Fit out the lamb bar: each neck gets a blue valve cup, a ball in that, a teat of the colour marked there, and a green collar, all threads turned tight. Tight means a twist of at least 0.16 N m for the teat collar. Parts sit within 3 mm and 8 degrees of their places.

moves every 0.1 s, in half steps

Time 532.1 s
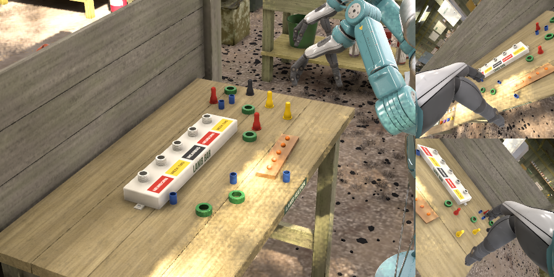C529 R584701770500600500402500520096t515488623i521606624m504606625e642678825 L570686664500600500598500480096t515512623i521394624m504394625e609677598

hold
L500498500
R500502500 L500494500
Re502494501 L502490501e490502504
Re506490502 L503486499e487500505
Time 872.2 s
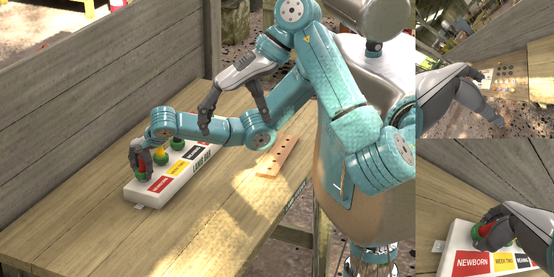C529 R448753660500600499449501586040t514518624i524573626m507573626e528723663 L511639517500600500597500526096t515512623i521394624m504394625e569641483

R501500498501608498500t503514498
R499500497501600498500
R499500497501590498500
R499500497501556498500
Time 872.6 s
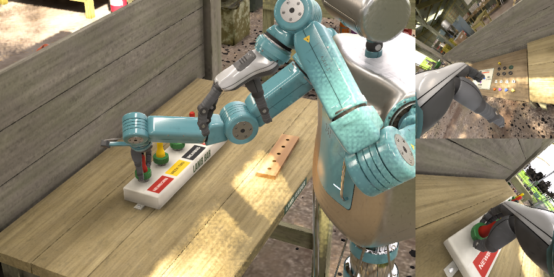C529 R448753660499600500520500598040t514518624i524573626m507573626e515707649 L511639517500600500597500526096t515512623i521394624m504394625e569641483

R499500497501522498500t505515498i499494499
hold
hold
R499500497498494499500t503511498i499495499m500495498
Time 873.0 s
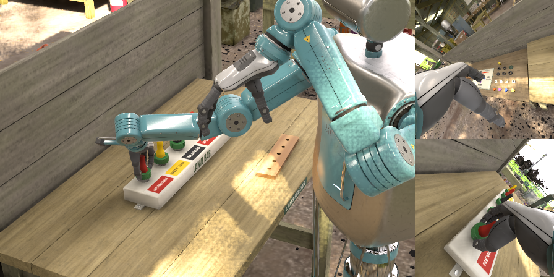C529 R448753660500600501530500595040t515519624i524573626m507573626e512703648 L511639517500600500597500526096t515512623i521394624m504394625e569641483

R499500497498488499500t501504500i499498500m500498500
R498500499501480498500t500499500i500500499m500501500
R498500499501468498500t499498500i500501500
R498500499498436499500t499498500i500502500m500502500e543564538
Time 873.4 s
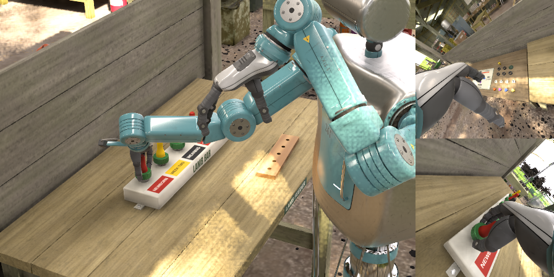C529 R448753660500600501516499599043t515517625i524574625m506575626e516708649 L511639517500600500597500526096t515512623i521394624m504394625e569641483

R500500500498404499500t499498500m500502500
R503500499501388498500t500495500i500506500m500505500
R501500498501386498500
R501500498500388500500t501498500e553536594
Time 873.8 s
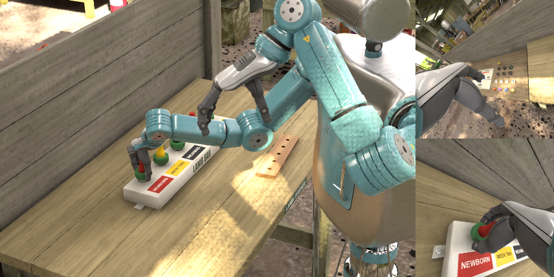C529 R448753660500600501443500582052t514512625i524579626m506579626e529723663 L511639517500600500597500526096t515512623i521394624m504394625e569641483

R500500500498388499500t501501500
R500500500498388499500
R498498499498388499500
R498498499498388499500
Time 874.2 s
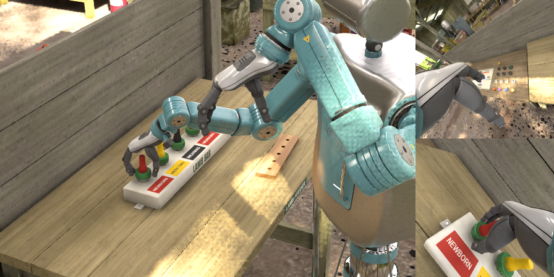C529 R448753660501600501403500524052t515513625i524581626m506580626e537724684 L511639517500600500597500526096t515512623i521394624m504394625e569641483

R498498499498388499500
R499498502496388498500
R497498503496388498500
R497498503496390498500
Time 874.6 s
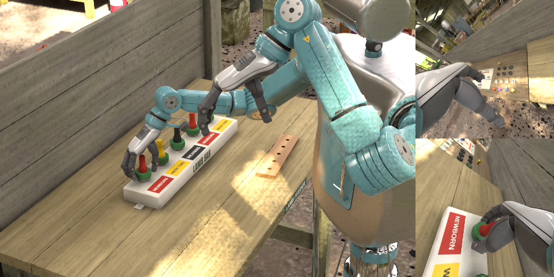C529 R449753660501600502417501444052t515513625i524581626m506580626e532715696 L511639517500600500597500526096t515512623i521394624m504394625e569641483

R497496501496390498500
R497496501497398501500
R498498499499408502500
R498498499500428500500
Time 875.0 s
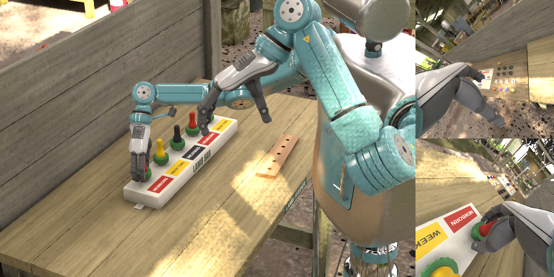C529 R448753660500600500489500401052t515513625i524581626m506580626e517703689 L511639517500600500597500526096t515512623i521394624m504394625e569641483

R500496500500462500500
hold
R501502503
hold
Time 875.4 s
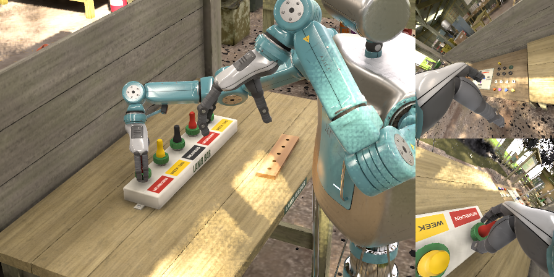C529 R448753660500600500505500400052t515513625i524581626m506580626e513698685 L511639517500600500597500526096t515512623i521394624m504394625e569641483

hold
hold
R500500500500504500500t500503500i500498500m500497500
R500500500500506500500t500505500i500495500m500494500
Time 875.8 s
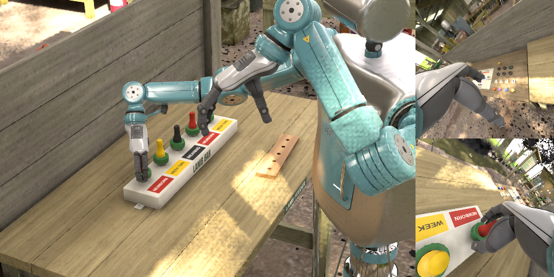C529 R448753660500600500504500400051t515514625i524580626m506580626e513699685 L511639517500600500597500526096t515512623i521394624m504394625e569641483

R500500500500508500500t500505500
R500500500500508500500t500505500i500495500m500494500
R500500500500514500500t500501500i500499500m500499500
R500502500500528500500t500505499i499498500m500497499
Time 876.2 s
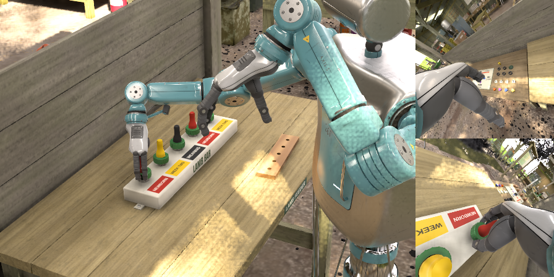C529 R448753660500600500497500400043t515517625i524575626m506575626e515701687 L511639517500600500597500526096t515512623i521394624m504394625e569641483

R500502500500562500500t501511498i499496499m500495498
R500502500500594500500t502514498i499494499m500494498
R502500501499610502500e581558545
R500500500499612502500t502514498i499493499m500492498
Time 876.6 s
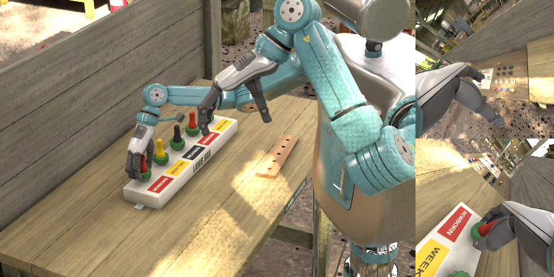C529 R448753660500600501440501420040t515519624i524574625m507574625e529711696 L511639517500600500597500526096t515512623i521394624m504394625e569641483

R501500498497612501500t502513498
R501500498497614501500
R499500497498614499500e518548442
R499500497500614500500
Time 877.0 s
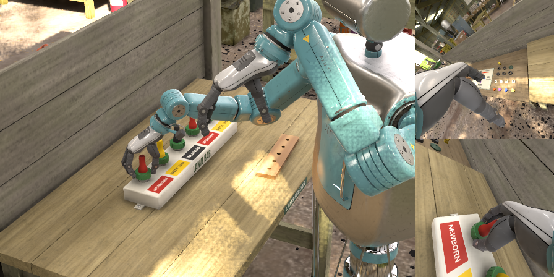C529 R448753660500600500402500480040t515519624i524574625m507574625e537721691 L511639517500600500597500526096t515512623i521394624m504394625e569641483

R499500497500614500500
R498500499500614500500
R498500499500614500500
R499500497503612499500
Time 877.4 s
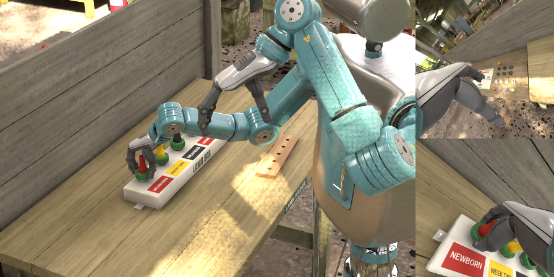C529 R448753660500600499426501567040t515518625i524573625m507573625e532725671 L511639517500600500597500526096t515512623i521394624m504394625e569641483

R499500497503612499500
R499500497501612498500
R499500497501604498500
R498500499501596498500t503515497i500496499m499494498
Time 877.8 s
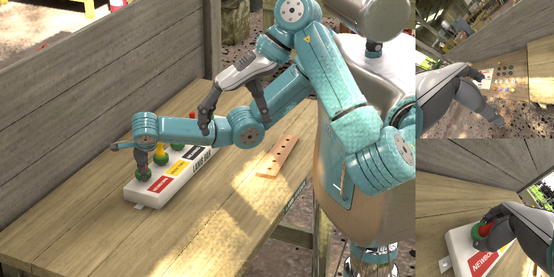C529 R448753660500600499498501600040t514518624i523573625m507573625e519714653 L511639517500600500597500526096t515512623i521394624m504394625e569641483

R499498497501572498500
R500498496501534498500
R501498498
hold
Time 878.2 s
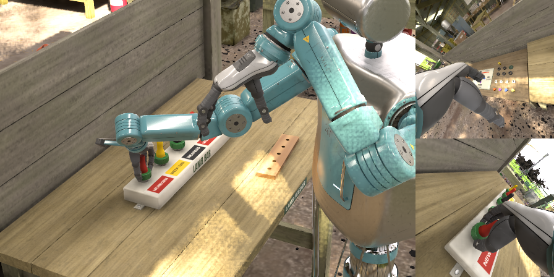C529 R448753660500600500530500596040t514519624i524574625m506574625e513703648 L511639517500600500597500526096t515512623i521394624m504394625e569641483

hold
R498498499501496498500t502507499i500497500m500496499
R500498500501490498500t499500500i500499500m500500501
R501498498500480500500t500499500i500501500m500501500
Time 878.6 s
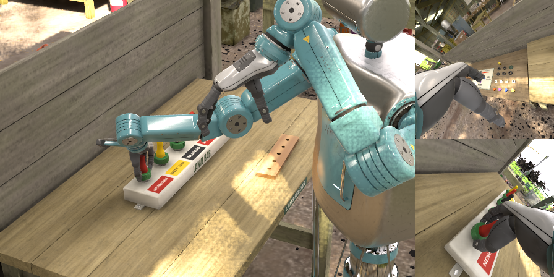C529 R448753660500600501527500596041t514517624i524574625m506574626e513705648 L511639517500600500597500526096t515512623i521394624m504394625e569641483

R498500499498468499500t500499500i500502500m500502500
R498500499499438497500t500499500i500503500m500503500e540558539
R501500498501406498500t499498500i500503500m500503500
R503502499501390498500t500496500i500504500m500504500
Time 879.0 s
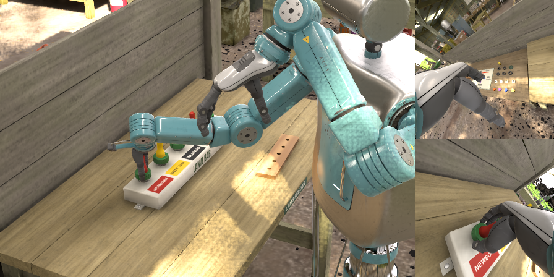C529 R448753660500600500483500598046t514515624i524576625m506577626e522717656 L511639517500600500597500526096t515512623i521394624m504394625e569641483

R501500498498386499500t500497500
R501498498498386499500t501499500i500503500e554534597
R500498500500388500500
R500498500500388500500
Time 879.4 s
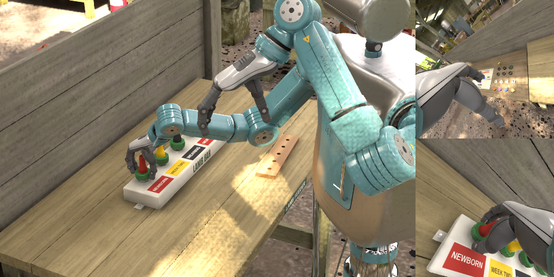C529 R448753660501600501415500553052t515513624i524580625m506580626e534725675 L511639517500600500597500526096t515512623i521394624m504394625e569641483

R498500499498388499500
R497498501496388498500
R497498501496388498500
R497498501496390500500
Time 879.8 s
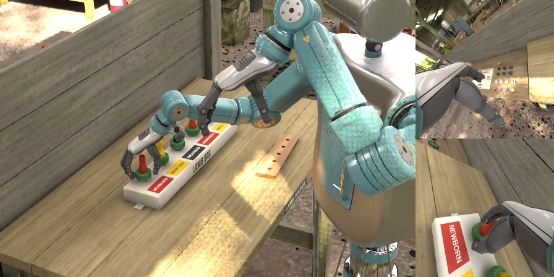C529 R448754659501600502402501482052t515513624i524580625m506580626e536720693 L511639517500600500597500526096t515512623i521394624m504394625e569641483

R497496501496390500500
R497496503498388499500
R497496503498390499500
R496498500498398499500
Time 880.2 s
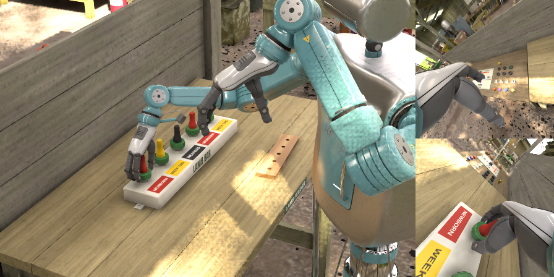C529 R448754660500600501455501411052t515513624i524580625m506580626e525709695 L511639517500600500597500526096t515512623i521394624m504394625e569641483

R496498498498408499500
R500496500500428500500
R501496498499464502500
R502500501500490500500
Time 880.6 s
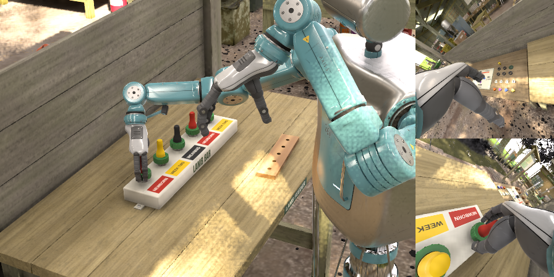C529 R448753660500600500503500400052t515513624i524580625m506580626e513698685 L511639517500600500597500526096t515512623i521394624m504394625e569641483

hold
hold
R498500499500504500500t500506500i500495500m501494500
R500500500500506500500t500511500i500489500m501489500
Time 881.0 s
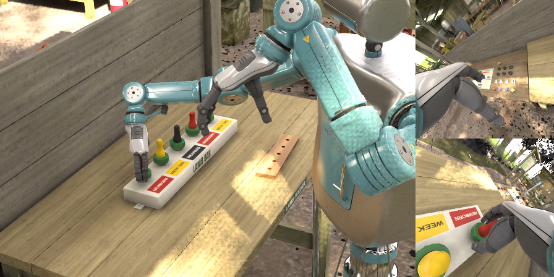C529 R448753659500600500504500400050t515514624i524580625m506579626e513698685 L511639517500600500597500526096t515512623i521394624m504394625e569641483

R499500502500508500500t500504500i500498500m500498499
R500500500500508500500t501510498i499497499m500497498
R500500500500512500500t502518496i499494499m499493497
R500500500500522500500t502522495i499490498m500490497
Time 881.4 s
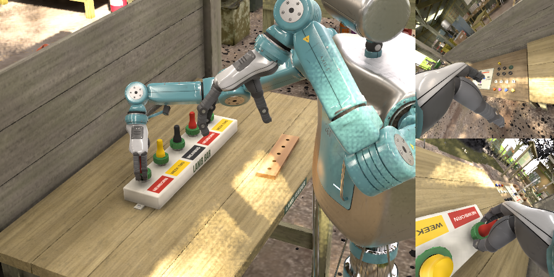C529 R448753660500600500497500400040t514520624i524575625m506575625e515700687 L511639517500600500597500526096t515512623i521394624m504394625e569641483

R500500500500554500500t502520496
R500500500502586501500t503522495i499489498m500489497
R500500500500602500500
R500500500499606502500e567546531
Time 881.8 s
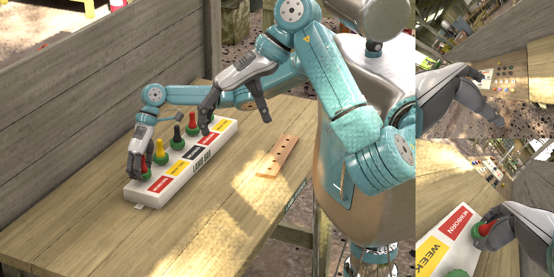C529 R448753660501600501445501416039t514520624i524574625m507574624e527710697 L511639517500600500597500526096t515512623i521394624m504394625e569641483

R501500498499606502500
R499500497499606502500
R499500497497608501500
R499500497498608499500
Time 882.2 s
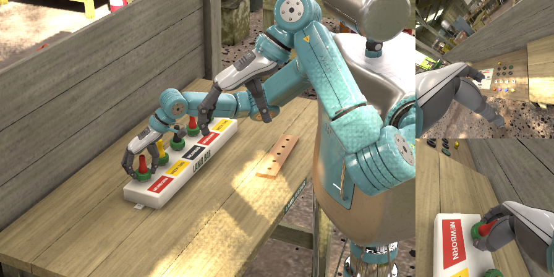C529 R448753660500600500402500480039t515520624i524574625m507574625e536719695 L511639517500600500597500526096t515512623i521394624m504394625e569641483

R498500499500606500500
R498500499500606500500
R498500499500608500500
R498500499501608498500
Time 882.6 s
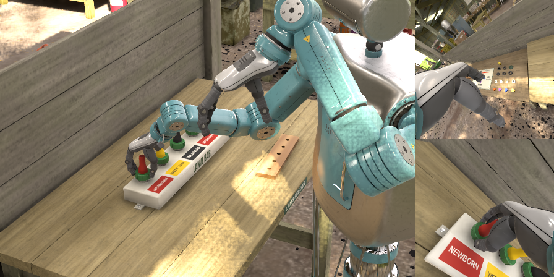C529 R448754660500600499411500546039t513520624i525574625m507574625e533724677 L511639517500600500597500526096t515512623i521394624m504394625e569641483

R498500499503608499500
R498498499503602499500t510523495m499490498
R499498497503564499500
R497498497501524498500t517523495i497491498m499492498
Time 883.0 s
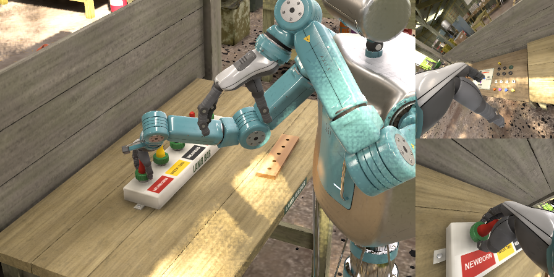C529 R449754660500600500467500594035t505522623i525573625m506571625e525720660 L511639517500600500597500526096t515512623i521394624m504394625e569641483

hold
R493498495t519522495i498490498
Rt514517497i498492499m500495499
R493496495500496500500t505505500i500497500m500498500
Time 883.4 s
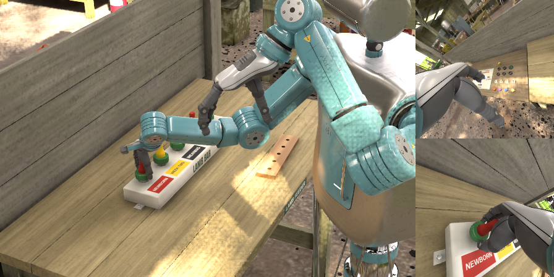C529 R449754660500600501468500595035t505522623i524573625m506571625e525719660 L511639517500600500597500526096t515512623i521394624m504394625e569641483

R493494495500492500500t500499500i500501500m500501500
R493496495498490499500t500499500
R495496496498486499500t501498500i500502500m500502500
R497498497498468499500t502499500i500502500m500502500
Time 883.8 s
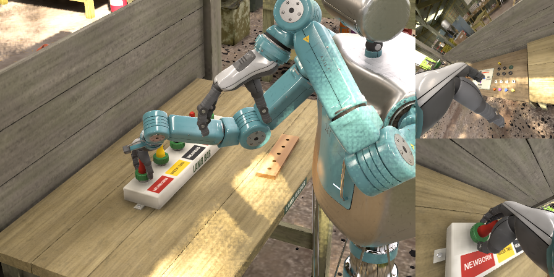C529 R448753660499600500459500591041t504518623i524575625m506574625e526720662 L511639517500600500597500526096t515512623i521394624m504394625e569641483

R497496497499454497500t504494500i500506500m500506500
R501488498501466498500t508490501i500509500m501510500
R501472498t509491501i500506500m501509500
R501446498t507496501m500505500
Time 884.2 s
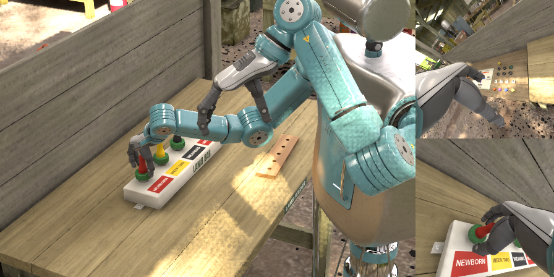C529 R448749660500600500442499581059t512509624i524583625m507583625e528722666 L511639517500600500597500526096t515512623i521394624m504394625e569641483

R501420498m500501500e473478506
R510406496t502501500
R523404488500500500500e483488469
R547426472e517516403
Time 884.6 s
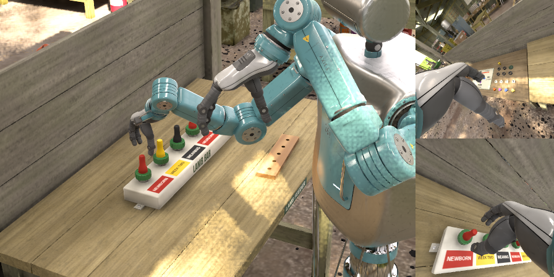C529 R451729658499600500442499581058t515510624i524583625m506584625e523718665 L511639517500600500597500526096t515512623i521394624m504394625e569641483

R573458462e549532369
R587484459e566530380
R586496461e567524409
R565502469e555516438
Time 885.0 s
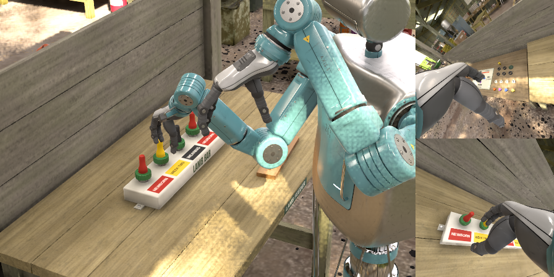C529 R469725649499600500442500581058t515510624i524583625m506584625e535724641 L511639517500600500597500526096t515512623i521394624m504394625e569641483

R542504479e535508463
R520502489e517502481
R508502497
hold
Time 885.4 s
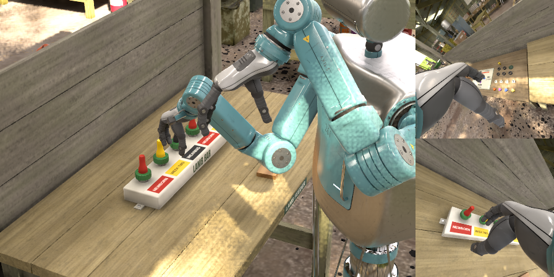C529 R473725647499600500442500581058t515510624i524583625m506584625e540726636 L511639517500600500597500526096t515512623i521394624m504394625e569641483

hold
hold
hold
hold
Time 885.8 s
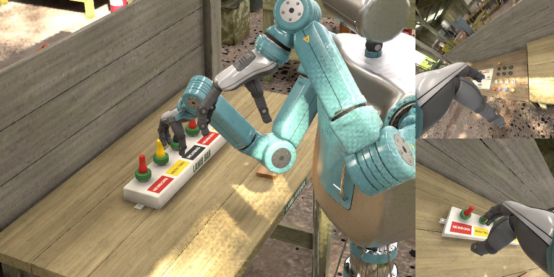C529 R473725647500600500442500581058t515510624i524583625m506584625e540726636 L511639517500600500597500526096t515512623i521394624m504394625e569641483

hold
hold
hold
hold
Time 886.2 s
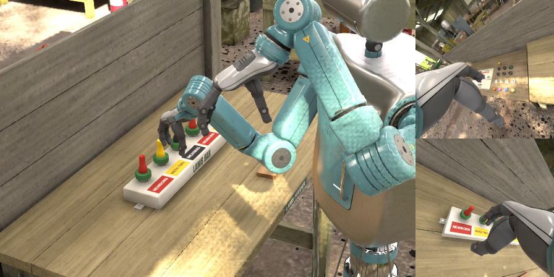C529 R473725647500600500442500581058t515510624i524583625m506584625e540726636 L511639517500600500597500526096t515512623i521394624m504394625e569641483

done
